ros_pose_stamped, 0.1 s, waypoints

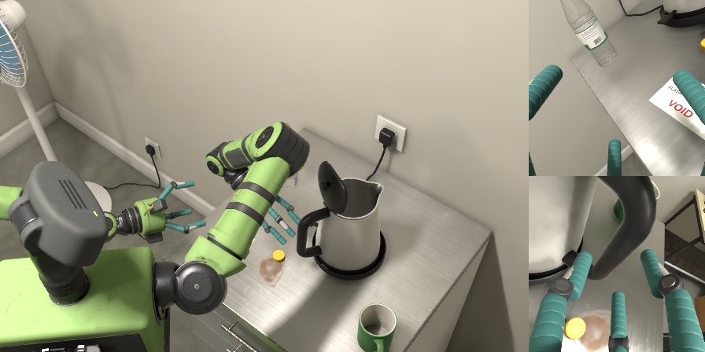R 310 -403 138, -66 -61 -44, -59 7 80, 52. L 430 -186 113, 33 -92 -21, -94 -34 0, 102. Camera -537 -324 1340, 65 -2 -76, -8 -100 -4
right_pose: {position: {x: 0.3100, y: -0.4032, z: 0.1377}, orientation: {x: 0.677, y: -0.512, z: -0.095, w: 0.521}}
right_gripper: {position: 0.0520}
left_pose: {position: {x: 0.4304, y: -0.1864, z: 0.1135}, orientation: {x: 0.638, y: -0.446, z: 0.513, w: 0.362}}
left_gripper: {position: 0.1020}

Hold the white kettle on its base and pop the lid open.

right_pose: {position: {x: 0.2855, y: -0.4262, z: 0.1212}, orientation: {x: 0.677, y: -0.511, z: -0.095, w: 0.521}}
left_pose: {position: {x: 0.4304, y: -0.1862, z: 0.1134}, orientation: {x: 0.634, y: -0.447, z: 0.515, w: 0.364}}
